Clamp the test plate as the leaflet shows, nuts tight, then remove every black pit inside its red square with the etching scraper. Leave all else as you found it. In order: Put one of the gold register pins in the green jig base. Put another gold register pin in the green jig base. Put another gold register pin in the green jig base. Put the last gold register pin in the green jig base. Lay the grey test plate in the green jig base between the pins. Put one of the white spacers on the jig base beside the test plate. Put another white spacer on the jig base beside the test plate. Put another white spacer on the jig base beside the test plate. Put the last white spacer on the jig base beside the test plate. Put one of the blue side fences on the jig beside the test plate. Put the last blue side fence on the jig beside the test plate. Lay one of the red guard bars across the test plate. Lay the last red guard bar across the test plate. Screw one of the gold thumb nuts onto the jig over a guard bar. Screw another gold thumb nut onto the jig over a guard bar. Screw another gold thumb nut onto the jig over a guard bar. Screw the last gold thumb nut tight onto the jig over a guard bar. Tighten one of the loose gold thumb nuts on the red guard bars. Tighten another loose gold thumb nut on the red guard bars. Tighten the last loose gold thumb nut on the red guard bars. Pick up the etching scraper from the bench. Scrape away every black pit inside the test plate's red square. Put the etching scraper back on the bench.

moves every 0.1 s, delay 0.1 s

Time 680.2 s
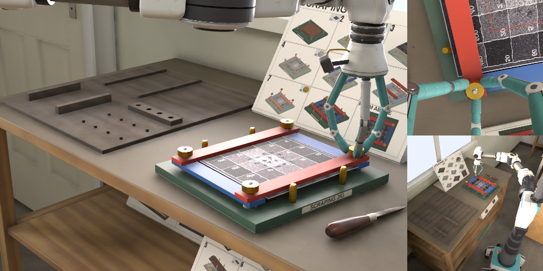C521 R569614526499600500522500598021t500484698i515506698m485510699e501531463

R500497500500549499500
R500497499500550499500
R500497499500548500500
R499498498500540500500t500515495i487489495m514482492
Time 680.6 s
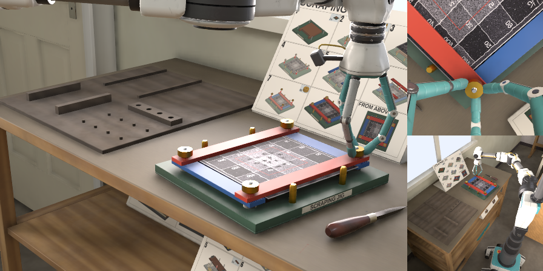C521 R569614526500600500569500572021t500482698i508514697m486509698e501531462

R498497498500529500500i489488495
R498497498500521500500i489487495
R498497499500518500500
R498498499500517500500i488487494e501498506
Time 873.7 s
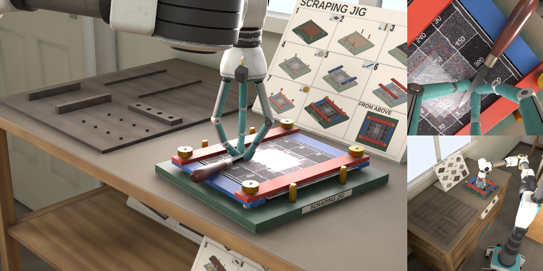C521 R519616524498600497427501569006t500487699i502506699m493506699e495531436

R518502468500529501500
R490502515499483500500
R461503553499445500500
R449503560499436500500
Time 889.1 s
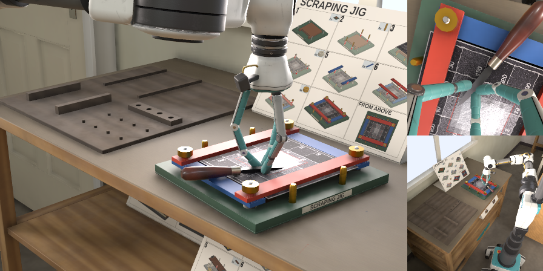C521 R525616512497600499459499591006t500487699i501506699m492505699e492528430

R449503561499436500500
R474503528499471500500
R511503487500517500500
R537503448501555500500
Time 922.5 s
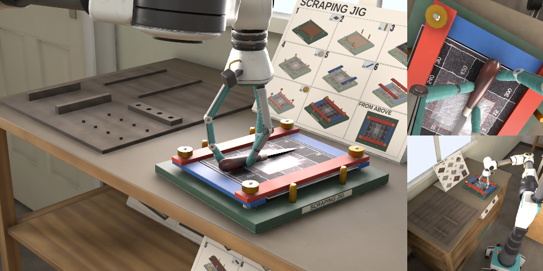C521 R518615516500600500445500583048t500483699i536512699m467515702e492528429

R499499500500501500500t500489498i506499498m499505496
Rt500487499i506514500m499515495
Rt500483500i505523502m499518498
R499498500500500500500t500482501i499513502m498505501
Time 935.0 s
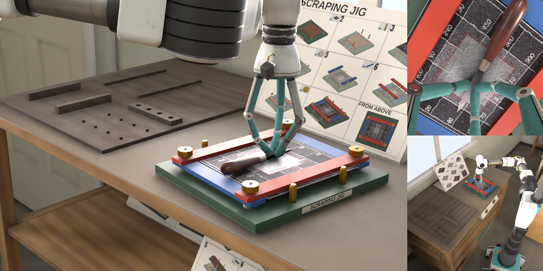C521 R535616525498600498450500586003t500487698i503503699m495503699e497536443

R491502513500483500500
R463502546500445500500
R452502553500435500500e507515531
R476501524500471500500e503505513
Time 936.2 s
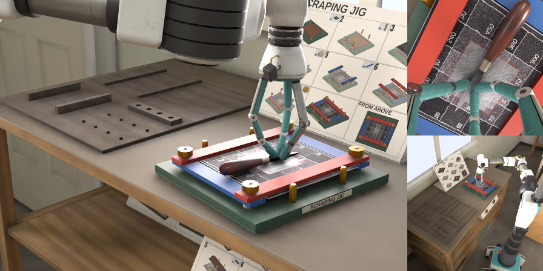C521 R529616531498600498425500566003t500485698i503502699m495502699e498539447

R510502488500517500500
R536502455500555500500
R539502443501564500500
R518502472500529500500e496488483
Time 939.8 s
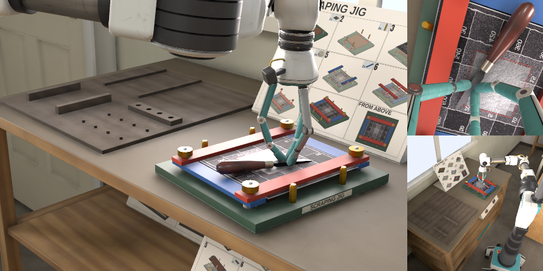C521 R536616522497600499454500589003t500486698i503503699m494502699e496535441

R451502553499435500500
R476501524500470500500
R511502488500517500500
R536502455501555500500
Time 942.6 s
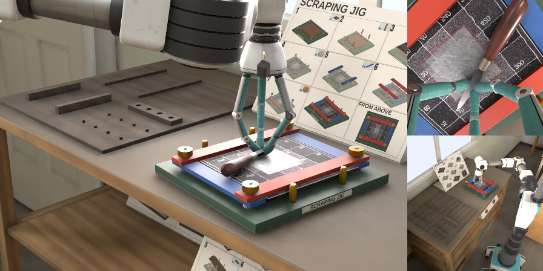C521 R527616532499600497422501562003t500486698i503503699m495503699e498539447

R540502443501564500500
R517501472500529500500
R490501514500483500500e503504511
R463502546499446500500e508515531
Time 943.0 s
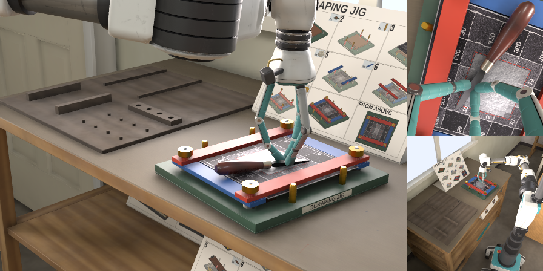C521 R535616522498600499453500588003t500486698i503503699m494502699e496535441

R452501553499435500500e508515533
R473501527500467500500
R506501495500509500500
R532501465501545500500
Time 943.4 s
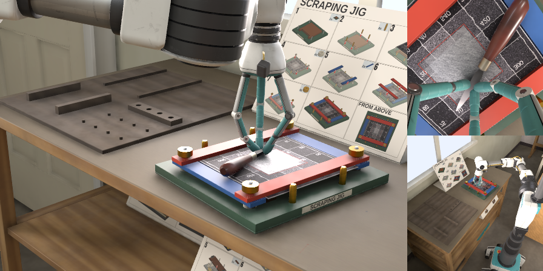C521 R526616533499600497420501560003t500486698i503503699m495503699e498538447

R539502450501557500500
R529501457501545500500
R515501474500526500500
hold
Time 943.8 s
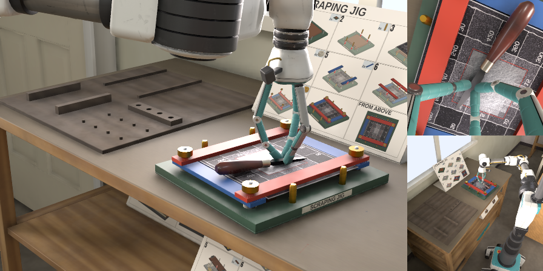C521 R536616521498600499459500591003t500486698i503503699m494503699e496534439

hold
R500501498
R500501498500501500500
hold
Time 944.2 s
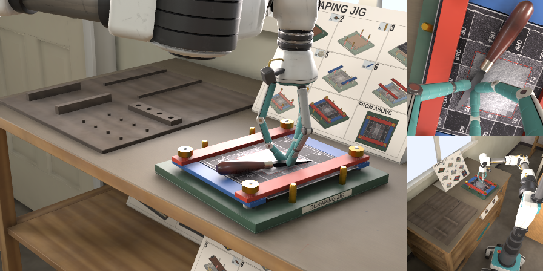C521 R537616520498600499462500592003t500487698i503503699m495503699e496534439

R493502509500490500500
R481502527500471500500
R466502543500452500500
R452502550499440500500
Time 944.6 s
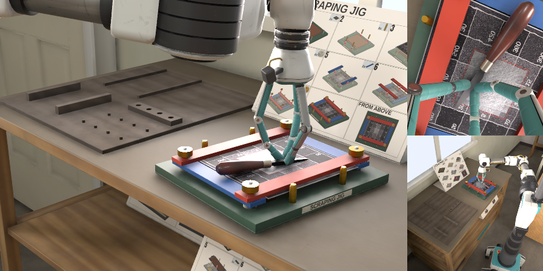C521 R533616526498600498441500581003t500485699i503502699m494502699e497537443

R465502532499459500500
R498502500500500500500
R528502467501541501500
R542502442501567501500
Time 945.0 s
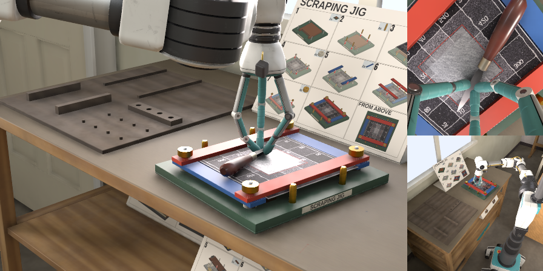C521 R528616531499600497428501569003t500486698i503503699m495503699e497538446

R530502454501550501500
R505502493500506500500
R476502533500462500500e506511522
R453502554499435499500e509516535
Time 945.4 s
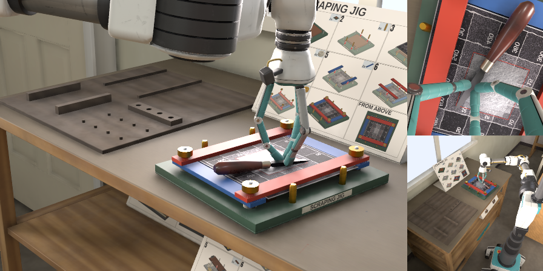C521 R534616524497600499448500585003t500485698i503503699m494502699e496536442

R461502540e506511525
R493502507500494500500
R526502470501538500500
R541502444501566501500
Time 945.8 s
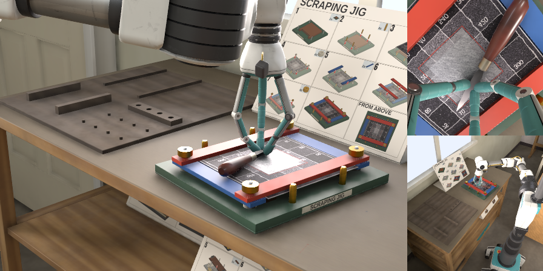C521 R528616531499600498428501569003t500486698i503503699m495503699e497538446

R530502453500550501500
R504502493500506500500
R476502533500462500500
R453502554499434500500
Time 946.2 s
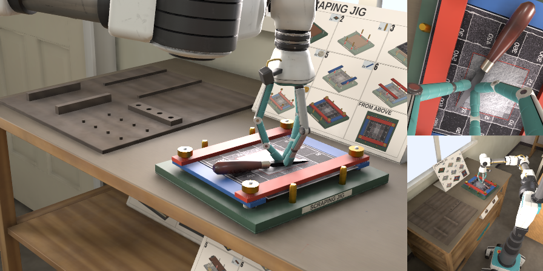C521 R534616524498600499448500585004t500485699i503503699m494502699e496536442

R461502540499450500500
R493502506500494500500
R527501469501539500500
R542502443501566500500
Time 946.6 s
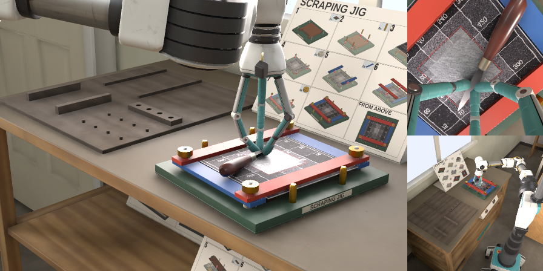C521 R528616531499600498428501570003t500486698i503503699m495503699e497538446

R530502454501550500500
R504502493500506500500e500497498
R475502533500461500500e506511522
R453502554499434500500e509518535
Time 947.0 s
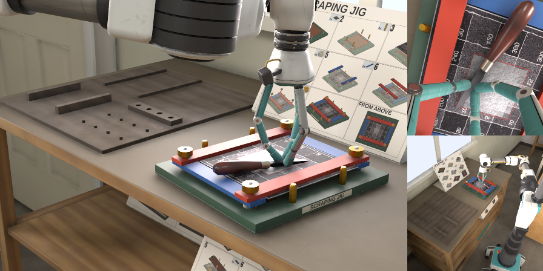C521 R533616523498600499448500585004t500485699i503503699m494502699e496536441

R461502541499450500500
R493502507500494500500
R526502470500538500500
R541502443501566501500
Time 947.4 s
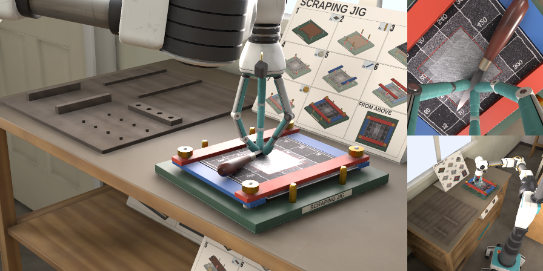C521 R528616531499600498428501569003t500486698i503503699m495503699e497538445

R530502453501550501500
R505502492500506500500
R476502533500461500500
R453502554499434500500
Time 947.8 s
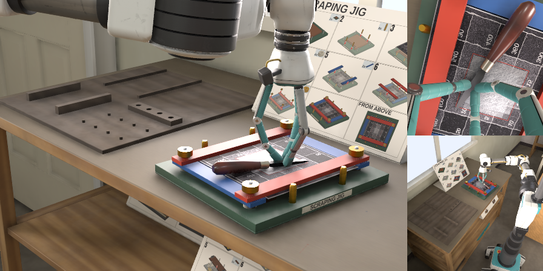C521 R533616523498600499448500585004t500485699i503503699m494502699e496536441

R461502541499450500500
R493502506500494500500
R526502470500539500500
R541502443501566500500
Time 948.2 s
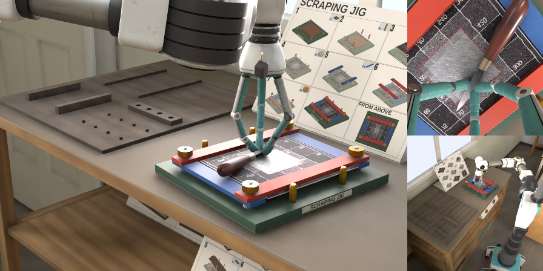C521 R528616530498600497428501569003t500486698i503503699m495503699e497539445

R532502452501552500500
R508502488500512500500e499494495
R483502526500471500500
R464502548499446500500
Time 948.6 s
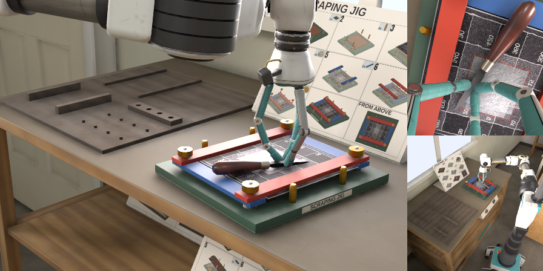C521 R534616522498600499452500588004t500485699i503503699m494502699e496535440

R460502546499447500500
R470502529500464500500
R483502514500482500500
hold
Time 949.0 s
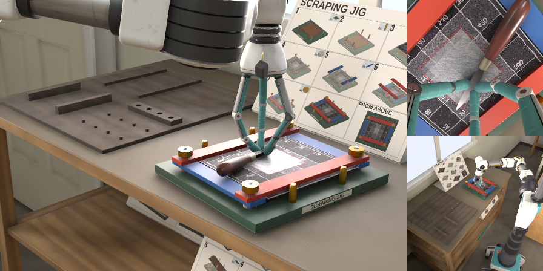C521 R525616533499600497418501557004t500485699i503502699m495502699e498539447

hold
hold
R514502485501520501500
R529502469501540501500
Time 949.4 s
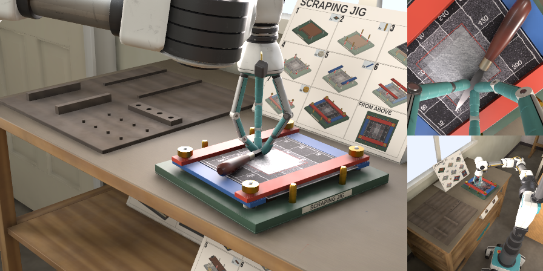C521 R525616533499600497419501558003t500486698i503503699m495503699e498539447

R539502449501558501500
R534502446500557500500
R512502477500522500500
R487502518499478500500
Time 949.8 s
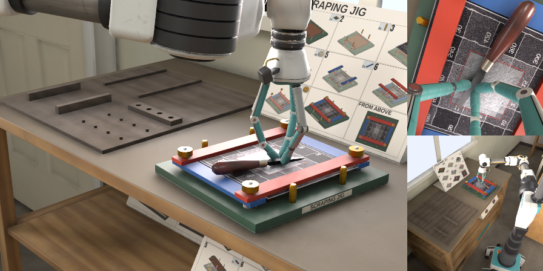C521 R535616520498600499461500592004t500486698i503504699m494503699e495534438

R462502548499443500500
R451502554499435500500e508518533
R475502524500470500500
R510502488500517500500
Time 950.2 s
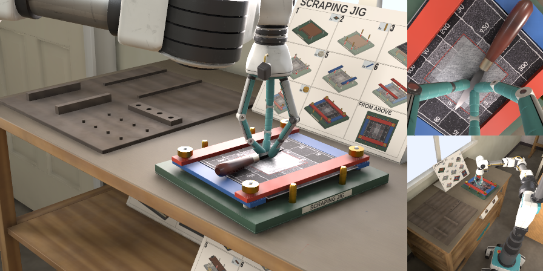C521 R525616533499600497418501557004t500485699i503502699m495502699e498539447

R536502455501555500500
R540502442501564500500
R518502472501529500500
R491502513500483500500
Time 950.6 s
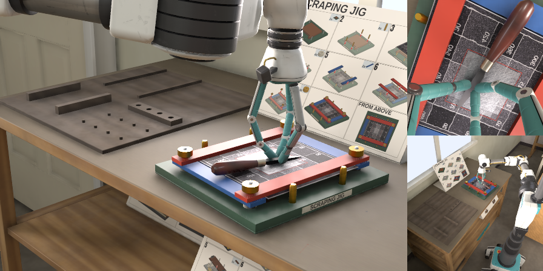C521 R535616520498600499460500591004t500486698i503504699m494503699e495534438

R463502546499445500500
R451502553499436500500
R475502524499471500500
R511502488500517501500
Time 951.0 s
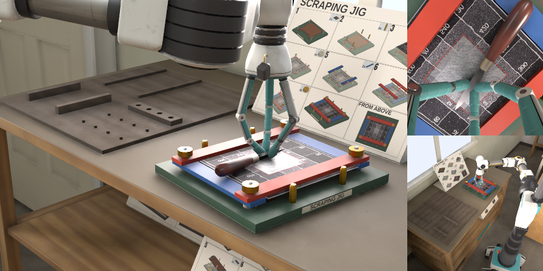C521 R524616533499600497418501557004t500485699i503502699m495502699e498539447

R537502455501555501500
R541502442501564501500
R518502471500529500500
R490502513500483500500e503504510
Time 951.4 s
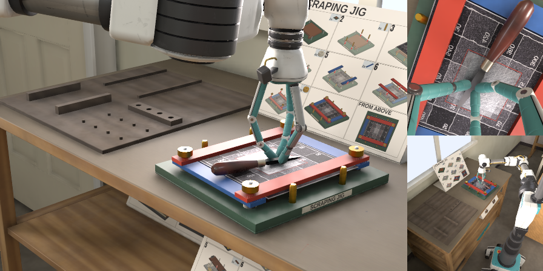C521 R535616520497600499460500591004t500486698i503504699m494503699e495535438

R462502547500445500500e508515530
R451502553500436500500
R475502524500471500500
R510502488500517500500
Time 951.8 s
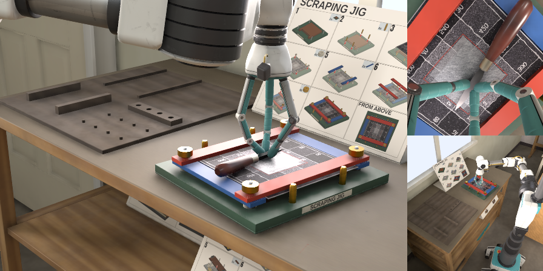C521 R524616532499600497418500557004t500485699i503502699m495502699e498539446

R536502455500555500500
R541503442500564500500
R518502471500529500500
R491502513500483500500
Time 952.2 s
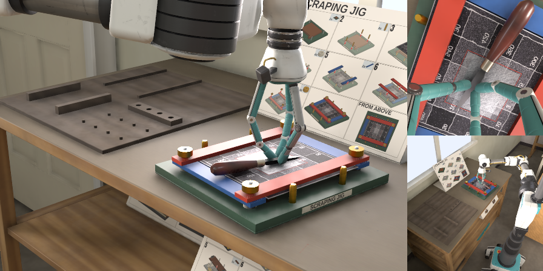C521 R535616520498600499460500591004t500486698i503504699m494503699e495534438

R463502546500445500500
R451502553500436500500
R475502524500471500500
R510502488500517500500
